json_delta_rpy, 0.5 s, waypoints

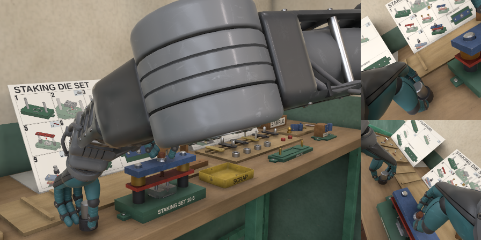R 513 295 126, 0 -1 -100, 78 62 -1, 28, tips 15 25 124, 21 68 125, 4 68 126, -12 69 122. L 488 496 30, 3 -11 -99, -99 -13 -2, 26, tips 15 -26 124, 22 -70 125, 4 -64 125, -12 -62 122. Base. Camera -165 759 354, 78 -60 -18, -61 -80 0

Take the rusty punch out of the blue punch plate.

{"right": {"position": {"x": -0.6, "y": 0.8, "z": -0.2}, "grip": 0.23, "thumb": {"thumb_x": 0.0, "thumb_y": 5.0, "thumb_z": 0.0}, "index": {"index_x": 0.0, "index_y": -5.0, "index_z": 0.0}, "middle": {"middle_x": 0.0, "middle_y": -5.0, "middle_z": 0.0}, "ring": {"ring_x": 0.0, "ring_y": -5.0, "ring_z": 0.0}}, "left": {"position": {"x": 0.8, "y": -0.6, "z": -6.0}, "rotation": {"roll": 0.0, "pitch": -0.1, "yaw": 0.0}, "grip": 0.12, "thumb": {"thumb_x": 2.0, "thumb_y": -14.2, "thumb_z": -4.0}, "index": {"index_x": -1.0, "index_y": 14.1, "index_z": -4.1}, "middle": {"middle_x": 0.3, "middle_y": 0.6, "middle_z": -0.1}}}
